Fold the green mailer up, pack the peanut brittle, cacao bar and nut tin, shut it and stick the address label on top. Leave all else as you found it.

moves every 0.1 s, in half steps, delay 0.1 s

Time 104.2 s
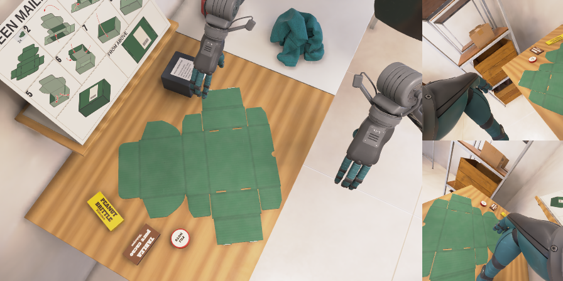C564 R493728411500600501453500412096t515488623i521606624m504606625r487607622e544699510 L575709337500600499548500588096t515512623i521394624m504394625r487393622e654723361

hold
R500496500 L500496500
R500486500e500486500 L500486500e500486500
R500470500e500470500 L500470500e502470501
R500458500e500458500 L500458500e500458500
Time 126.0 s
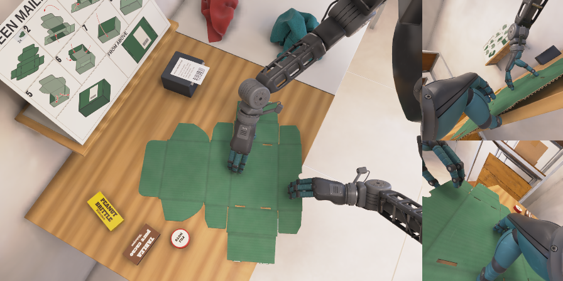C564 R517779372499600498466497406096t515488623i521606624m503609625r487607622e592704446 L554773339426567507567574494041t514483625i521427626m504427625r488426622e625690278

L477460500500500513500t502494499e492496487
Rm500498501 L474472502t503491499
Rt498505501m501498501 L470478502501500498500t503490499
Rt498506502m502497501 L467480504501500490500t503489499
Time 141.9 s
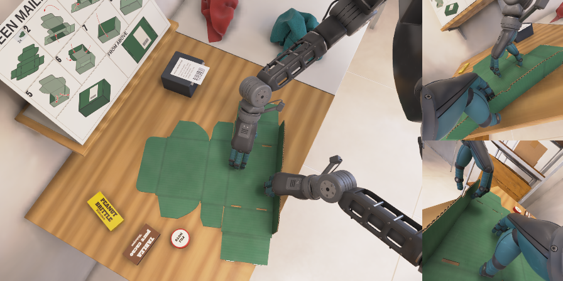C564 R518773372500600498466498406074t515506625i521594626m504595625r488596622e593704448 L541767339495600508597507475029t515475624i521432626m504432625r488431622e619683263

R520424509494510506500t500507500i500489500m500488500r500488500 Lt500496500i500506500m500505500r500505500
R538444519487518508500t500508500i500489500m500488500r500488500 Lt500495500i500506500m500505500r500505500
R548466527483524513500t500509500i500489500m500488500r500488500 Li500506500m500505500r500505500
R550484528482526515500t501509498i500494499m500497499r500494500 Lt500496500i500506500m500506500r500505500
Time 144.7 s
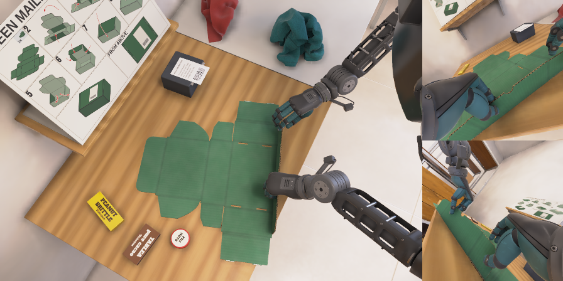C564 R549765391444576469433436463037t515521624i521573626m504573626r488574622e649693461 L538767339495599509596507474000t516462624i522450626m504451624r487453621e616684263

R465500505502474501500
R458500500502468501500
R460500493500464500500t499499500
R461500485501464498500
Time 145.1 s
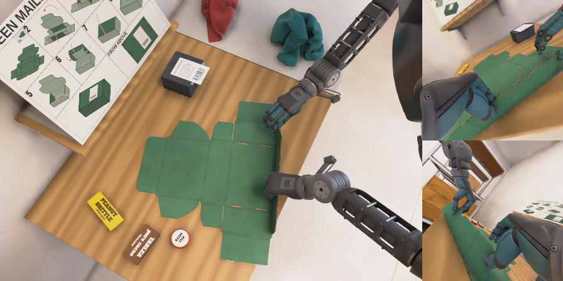C564 R541765390450576459442435451038t516520624i521573626m504573626r488574622e634695473 L538767339495599509596507474000t516462624i522450626m504451624r487453621e616684263

R463500479501462498500
R470500471500462500500
R475500468500462500500
R484500461500460500500t499502501
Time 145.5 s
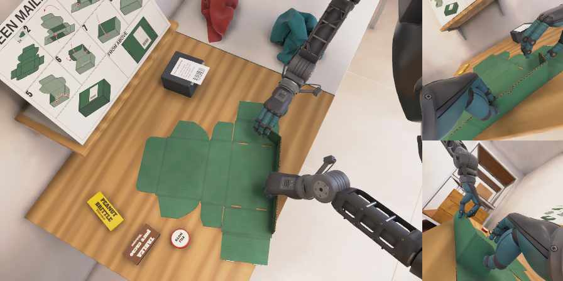C564 R535765385463577447457436437039t515519624i521573626m504573626r488574622e608692482 L538767339495599509596507474000t516462624i522450626m504451624r487453621e616684263

R490500461501462498500
R498500461501466498500 Lt502468484r502506497
R506500464500470500500t501502500
R512500466500474500500
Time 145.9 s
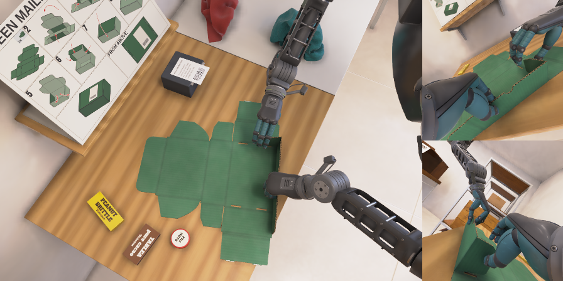C564 R533765376478577440475436428038t513520625i521573626m504573626r488574622e586687481 L538767339495599509596507474000t516462624i522450626m504451624r487453621e616684263

R517500468501478498500t502501499
R520500471501484498500
R524500474500490500500t503501499
R525500481500494500500
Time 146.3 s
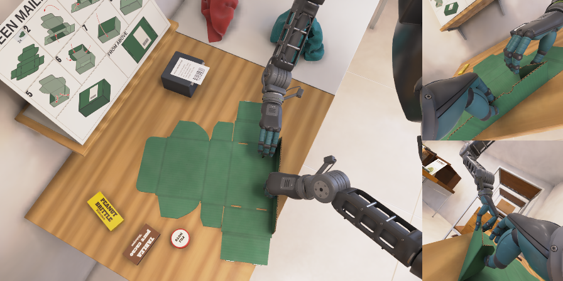C564 R536765370487577437484436425037t514521624i521573626m504573626r488574622e577686477 L538767339495599509596507474000t516462624i522450626m504451624r487453621e616684263

R524500485
R518500491 Lm501505498
R512500496
R506500500
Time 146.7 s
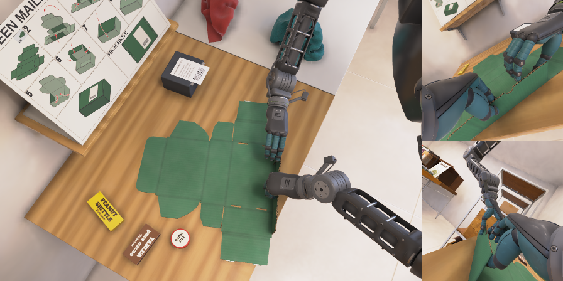C564 R541765366489577437487436424037t514521624i521573626m504573626r488574622e577687476 L538767339495599509596507474000t516462624i522450626m504451625r487453621e616684263

Rt503500500
hold
R502498501
R492486506500498500500t504501501
R479472512501496498500
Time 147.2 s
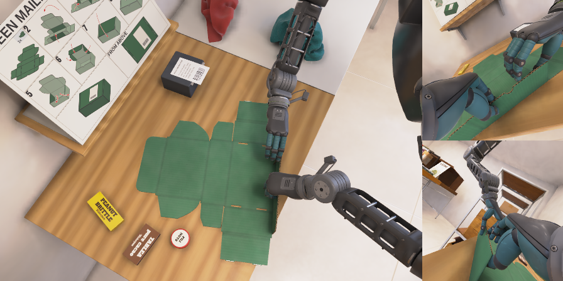C564 R541764366489577437487436424038t514520624i521573626m504573626r488574622e578687476 L538767339495599509596507474000t516462624i522450626m505451625r487453621e616684263

R468460519507496498500t503501501
R464456519515496499500t502501500
R464452524522498497500
R465454522525500496500t499500500
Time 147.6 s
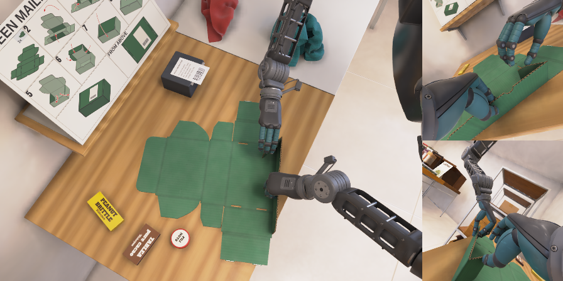C564 R535756370491581442489442419037t518521625i521573626m504573626r488574622e571679481 L538767339495599509596507474000t516462624i522450626m505451625r487453621e616684263

R478470516518500498500t498499500
R492490506506500500500t497499500
hold
hold
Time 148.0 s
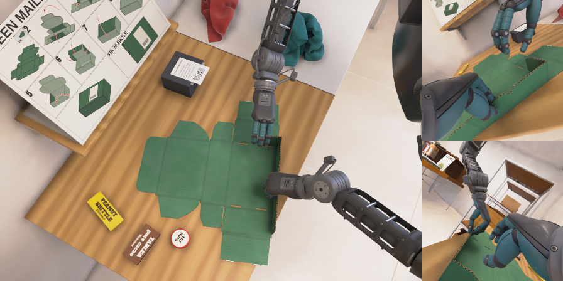C564 R531751373493587451488450414037t516521625i521573626m504573626r488574622e563668484 L538767339495599509596507474000t516462624i522450626m505451625r487453621e616684263

hold
hold
R496500505500502500500
R467502529503508499500
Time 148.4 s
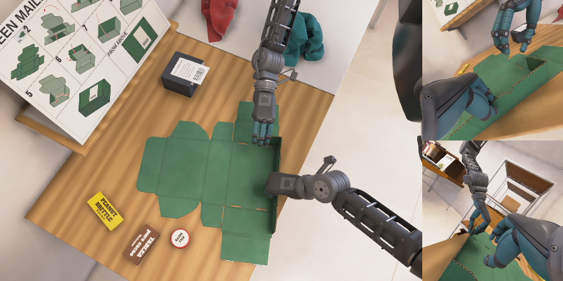C564 R531751373493587451488450414038t515521625i521573626m504573626r488574622e563668484 L538767339495599509596507474000t516462624i522450626m505451625r487453621e616684263

R436504556504516499500
R419504570504518499500 L502506501503500499500
R419506570505518498500 L503502499505500498500
R417506569505520498500 L503496499509500499500t501467484m500504498r502507496
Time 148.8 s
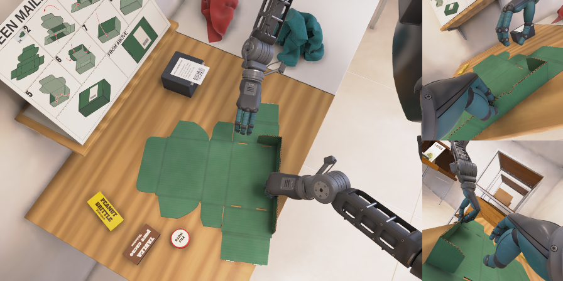C564 R518752385488588454478453415038t515521625i521573626m504573626r488574622e564666486 L538767339495599510596507474000t516462624i522450626m505451625r487453621e616684263

R422510568504518499500 L500488500511500499500
R441530567497514503500e507514498 L501482498513500498500
R459552564488510504500 L499480496513500498500
R484568547485506506500 L499482496513500498500t501467483r501505497e484480473
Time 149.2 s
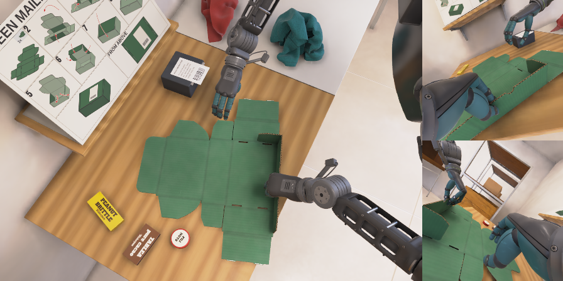C564 R503757400483588456468452418038t515521625i521573626m504573626r488574622e563665487 L538764339496598518596508475000t516462624i522450626m504451625r488453621e615682260

R498572525487502506500 L501484498511500498500e479482474
R502568507490500505500 L498488499509500499500e481486481
R502558501492500504500 L498494499e486490487
R502534501 L500496500e492494493
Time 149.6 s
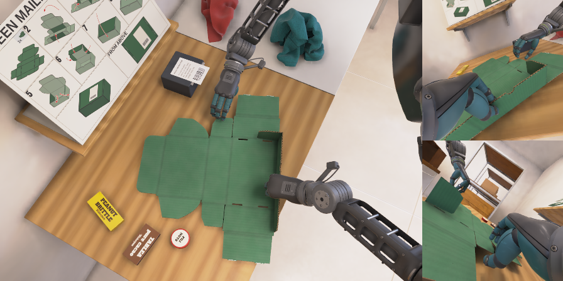C564 R502771405479583448469444423038t515521625i521573626m504573626r488574622e567677479 L538761339498597525596509475000t516462624i522450626m504451625r488453621e612678255

R500514500 L500500500503500499500
R499502502500502500500
hold
R500500500500500500500
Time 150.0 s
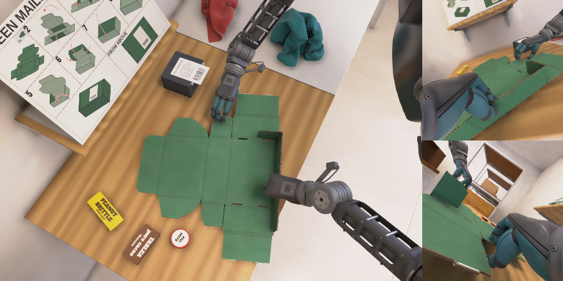C564 R502774405478582447469443424038t515521625i521573626m504573626r488574622e567680475 L538761339498597525597509475000t516462624i522450626m504451625r488453621e610677254

hold
hold
Li497523488
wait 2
L498500499
hold
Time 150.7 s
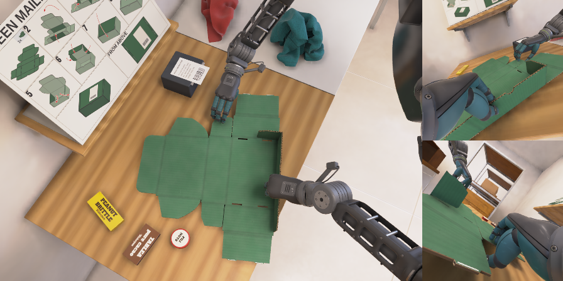C564 R502774405478582447469443424038t515521625i521573626m504573626r488574622e567680475 L538761339498597525597509475000t515462624i521449626m504450625r488453621e610677254

hold
hold
R499500489
R497502478
R497502472497500501500
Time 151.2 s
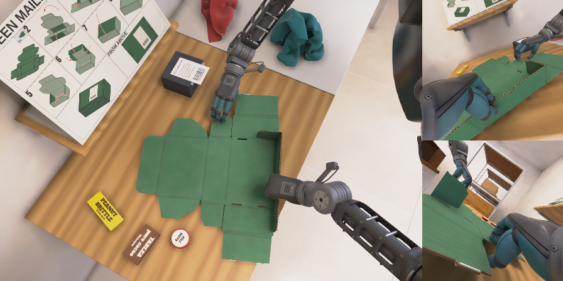C564 R502774404478582447469443424038t515521625i521573626m504573626r488574622e567680475 L538761339498597525596509475000t515462624i521449626m504450625r488453621e610677254

R496500473
R498500476
R498500476497500501500 L500502500
R499500485495500502500 L500508500496500501500
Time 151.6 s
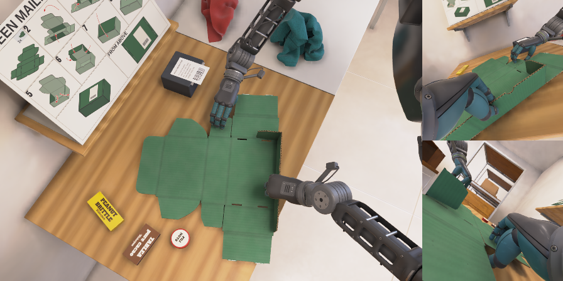C564 R501774398478581446469442425038t515521625i521573626m504573626r488574622e566682471 L538761339498597525596509475000t515462624i521449626m504450625r488453621e610677254

R499500496492500504500 L502516501489500502500r501504498
R501496503488500504500 L501522504487500502500
R502492501484500505500 L501522504485500501500
R501486496484500505500 L499520502485500501500
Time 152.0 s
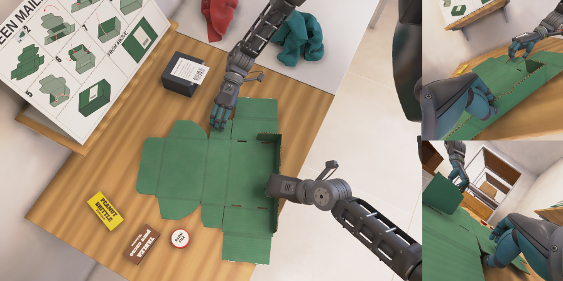C564 R501774396476578443470438427038t515520625i521573626m504573626r488574622e567684469 L538763339497598520596508475000t515462624i521449626m504450625r488453621e611680256

R500480494485500506500 L501518503487500502500
R501478492487500506500 L499514502491500501500
R499478489488500504500t500501499 L501512498494500500500
R499478485t500502499
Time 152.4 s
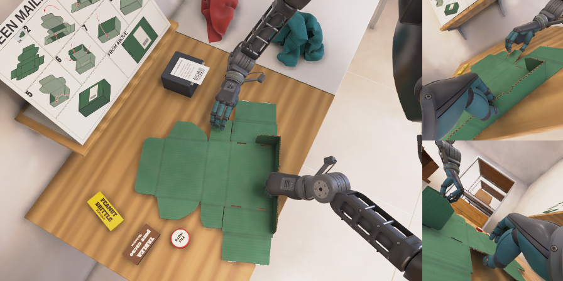C564 R501770395472570434474428436039t515519625i521573626m504573626r488574622e568686467 L538767340495599510596507474000t515461624i521449626m504450625r488453621e611683260

R498478480
R498480474504500499500
R496484469511500498500t501503500
R494488462519500494500
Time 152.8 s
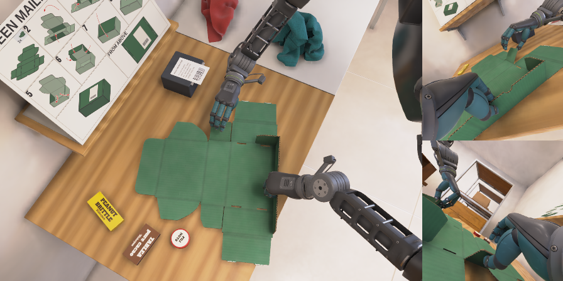C564 R500765391472568432474427437039t515519624i521573626m504573626r488574622e568685469 L538767340495599509596507474000t515461624i521449626m504450625r488453621e611684260

R493490459522500491500
R494498456525500489500
R493504453524500491500
R493510453524500491500
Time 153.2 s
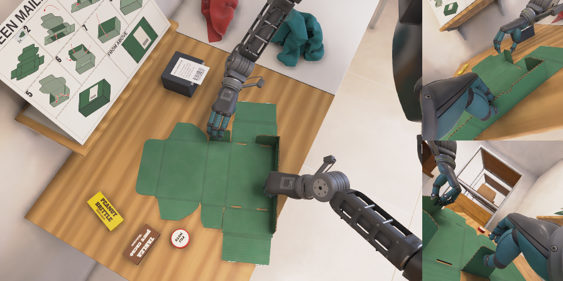C564 R499764383477579444470439427037t515521624i521573626m504573626r488574622e564681471 L538767340495599509596507474000t515461624i521449626m504450625r488453621e611684260

R493518458525500489500t500501500
R493524464527500490500
R493526470526500492500
R495526477524500491500
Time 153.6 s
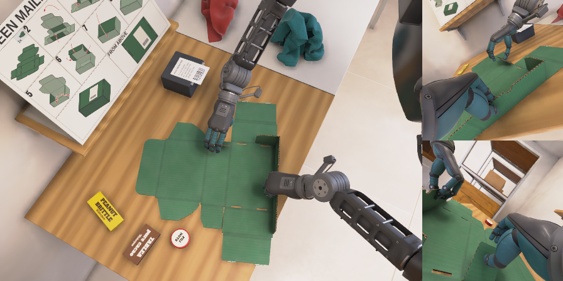C564 R498767375483589457466454418036t515522624i521573626m504573626r488574622e556676464 L538767340495599509596507474000t515461624i521449626m504450625r488453621e611684260

R496528482522502493500t500499500
R496526486517502493500
R499522491512500496500t499498500
R498514495
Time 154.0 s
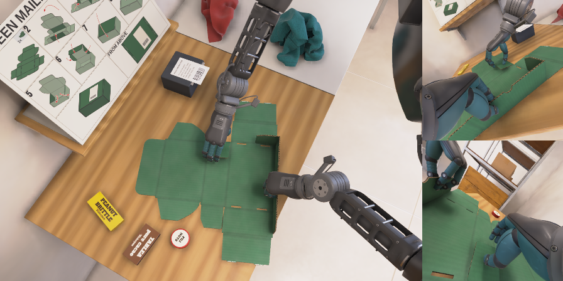C564 R497774371489595472463470412036t515522624i521573626m504573626r488574622e549672455 L538767340495599509596507474000t515461624i521449626m504450625r488453621e611684260

R501508498
Rt499498501
Rt498498501
hold
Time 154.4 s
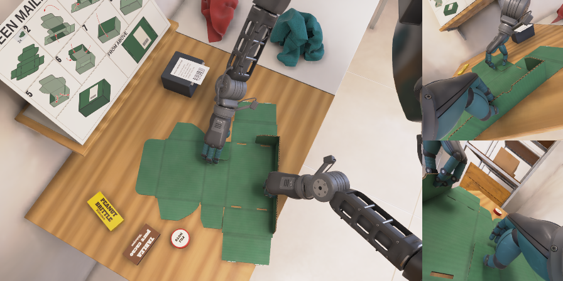C564 R496775370491597476463475411037t516522624i521573626m504573626r488574622e547671453 L538767340495599509596507474000t515461624i521449626m504450625r488453621e611683260

R503504503
R505484516
R506460532499502502500
R509438541497512501500t499498500
R514430545496524501500t500499500
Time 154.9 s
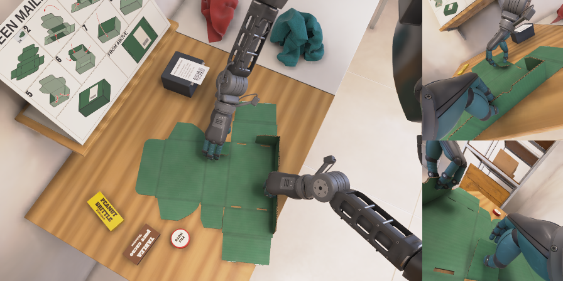C564 R497771373490597477463475411038t514520625i521573626m504573626r488574622e547668458 L538767340495599509596507474000t515461624i521449626m504450625r488453621e611684260

R518428546496532499500t501501500
R517432544497532501500
R508456526497520501500
R503486510
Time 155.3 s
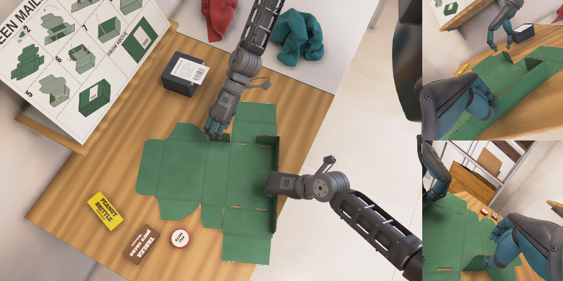C564 R500756383485596478445473421038t515520625i521573626m504573626r488574622e557666478 L538767340495599509596507474000t515461624i521449626m504450625r488453621e611683260

R498498499
hold
hold
hold
R533496526494502504500t500490500i500511500m500510500r500510500
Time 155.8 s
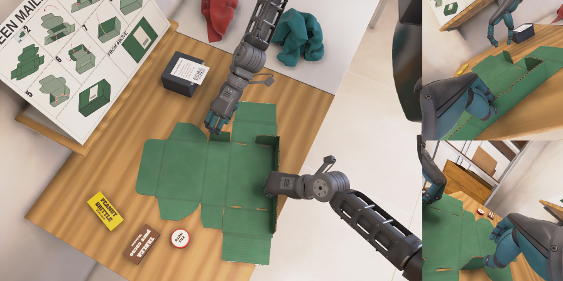C564 R500754384484596478443472423038t515520625i521573626m504573626r488574622e559666481 L538767340495599509596507474000t515461624i521449626m504450625r488453621e611684260

R565492556487504508500
R582496576486504510500r500509500 L505508498501498498500
R573496576485504512500 L503502497504500499500
R561504582485502512500 L501498496506500500500
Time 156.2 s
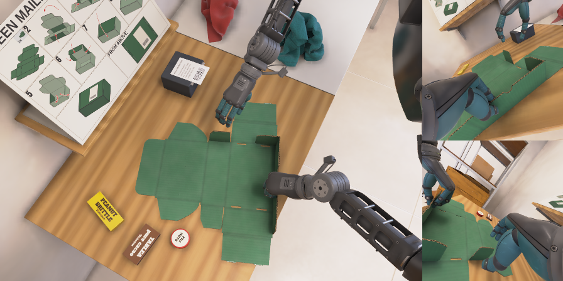C564 R509753392480594473443466425055t515512625i521582626m504582626r488582622e576672491 L538767340495599509596507474000t515461624i521449626m504450625r488453621e611683260

R552516590486502510500 L503492497509500499500
R532528591487502508500 L500484500511500498500
R519540587489500507500 L499482497511500499500
R509552566489500507500 L499484497509500499500e505488491
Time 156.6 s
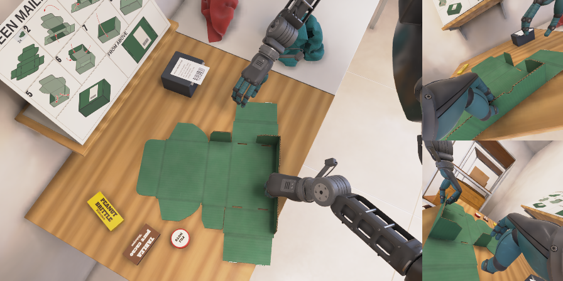C564 R521755411471588463445453431058t515510625i521584626m504583626r488584622e601675499 L538765339496599515596508474000t515461624i521449626m504450625r488453621e610681257

R507562542489500509500 L499486497509500499500t501469484i498525487m500505497r501503499e503490491
R505568516486500510500 L499490497e495492490
R503562503486500510500 L499494497504498499500e489492490
R503538499
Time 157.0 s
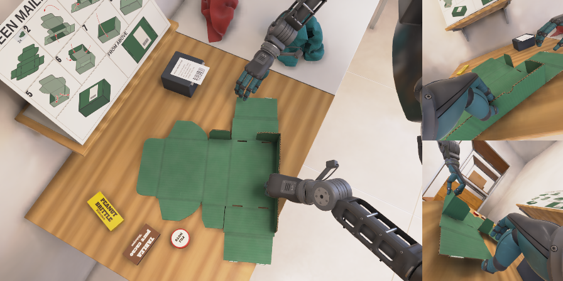C564 R523767421465583456449444435058t515510625i521584626m504583626r488584622e607683493 L538762339497598521596509475000t515461624i521449626m504450625r488453621e610679255

R500514500 L500500500502500501500
hold
R500500500500500500500
hold
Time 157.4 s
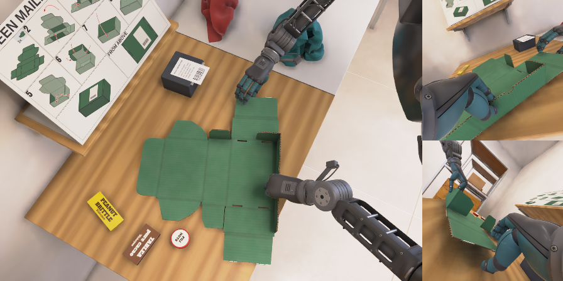C564 R523772421463580453450440437058t515510625i521584626m504583626r488584622e607686489 L538762339497597522597509476000t515461624i521449626m504450625r488452621e610678254

hold
R498500489499500502500
R498500476
R498502468497500501500
R498502470497500501500
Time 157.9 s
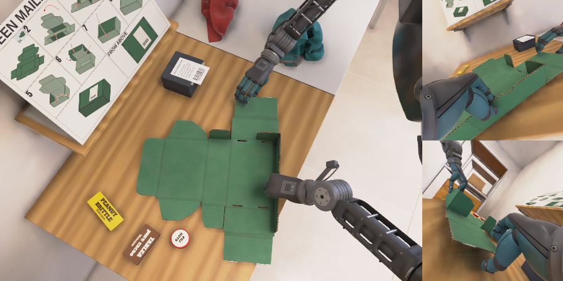C564 R523772419462580453451439438058t515510625i521584626m504583626r488584622e607687488 L538762339497597522597509476000t515461624i521449626m504450625r488452621e610678254

R498500470497500503500
R497498472497500503500
R499492472495494502500 L499506502496502501500
R500480477494488504500 L499514502491502501500
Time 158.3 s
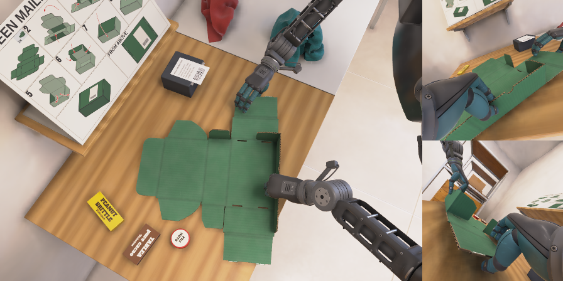C564 R522772412461578451452437439059t515510625i521584626m504583626r488584622e607690485 L538762339497597522597509476000t515461624i521449626m504450625r488452621e610678254

R501462479492484506500 L499518504489500501500
R504446476490480505500t501500500 L501520504489500501500
R502440469489476507500t501500499 L501520503489500501500
R498440461489474507500 L501516503489500501500
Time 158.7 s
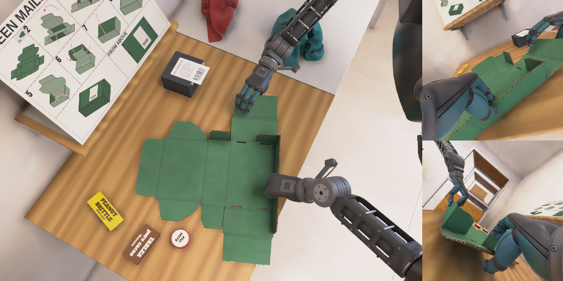C564 R523764407464573442461432438059t515510625i521584626m504583626r488584622e603688487 L538766339496599515596508475000t515461624i521449626m504450625r488452622e610681257

R498448455490474505500t500501499 L500512500
R498454451493474502500 L501512498494500500500
R497460446496474501500t500503500
R497466442498476499500
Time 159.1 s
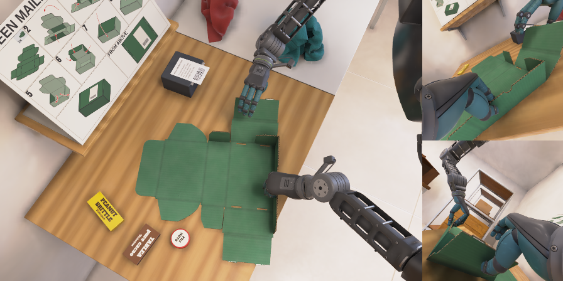C564 R523753397473568431476426437060t515508624i521584626m504583626r488584622e595685488 L538767340495599510596508474000t515461624i521449626m504450625r488452622e610683259

R497476435500482500500t500503501 L504510495m501504498
R495482435500488500500
R496490437
R495500439t500502500
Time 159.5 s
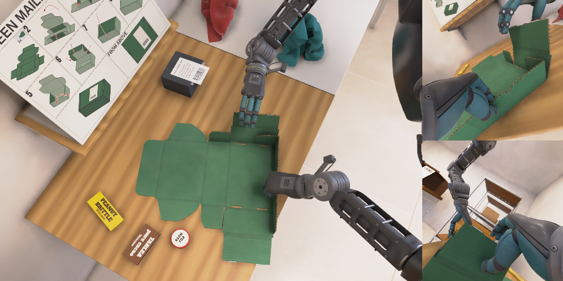C564 R522747384483567428485426434058t515510624i521584626m504583626r488584622e586685484 L538767340495599509596508474000t515461624i521449626m504450625r488452622e610683259

R495508441
R495514447
R498520457
R503526467t502504500
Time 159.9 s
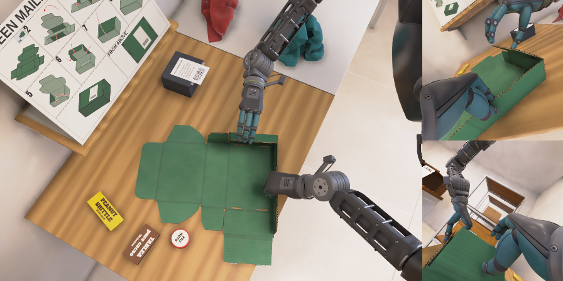C564 R520748372483568428485426434060t513508624i521584626m504583626r488584622e582688477 L537767340495599509596508475000t515461624i521448626m505450625r488453622e610683259

R503528480t503502500
R502526488
R499520496
R501512498t501498501
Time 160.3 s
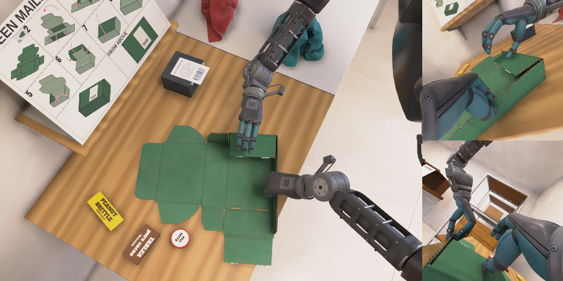C564 R520753367483567428485426434055t515514624i521584626m504583626r488584622e581691472 L537767340494599509596508475000t515461623i521448626m505450625r488453622e610683259

R502506501t501497501
R503498503t500496501
R502474518503504499500t500495500
R503450535504508499500t500495500
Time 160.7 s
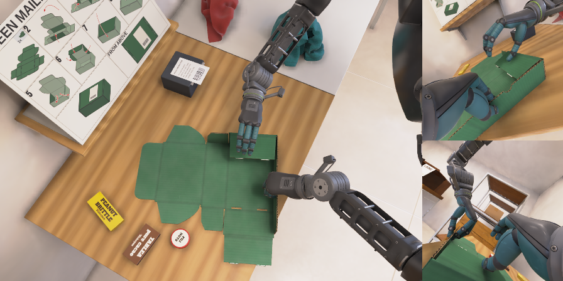C564 R520754367483567428485426435055t516514625i521584626m504583626r488584622e581692471 L537767340494599509596508475000t515461623i521448626m505450625r488453622e610683259

R503436541507514498500t500495500
R502434537510518495500
R500442525515522494500t500498500
R496450518519526494500t500499499
